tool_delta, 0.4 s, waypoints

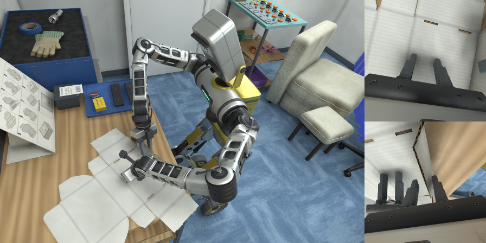R -76 840 584, 14 92 -36, 68 18 71, 30. L -140 884 495, -39 85 35, 68 1 73, 39. Base. Camera 902, 8 73 68, 99 -10 0

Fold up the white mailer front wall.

R502509504481490508500 L490504513499497500501 B500500500
